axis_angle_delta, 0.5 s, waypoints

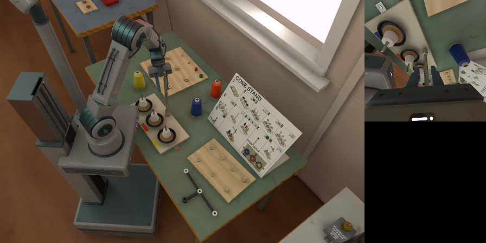R 291 310 176, 17 -45 -88, 94 35 0, 30. Base. Camera 444 -636 1236, -4 58 -82, 100 6 0

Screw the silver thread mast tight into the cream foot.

position: 0.8 -2.1 -11.5; rotation: -0.93 -0.37 -0.02 13.0; gripper: 3.5
base: 0.0 0.0 0.0
